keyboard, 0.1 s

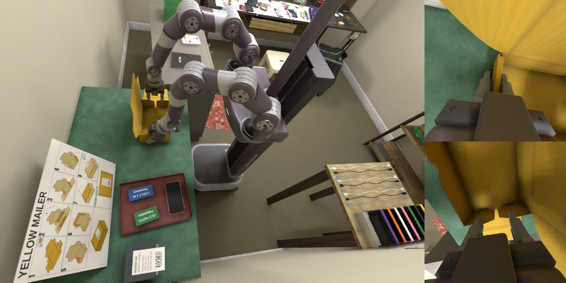R -137 865 730, -1 100 0, -100 -1 -10, 59. L -143 919 505, -53 85 -5, -13 -2 99, 23. Base. Camera 946, 18 85 49, 98 -21 0

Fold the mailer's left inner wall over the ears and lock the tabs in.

L> z3
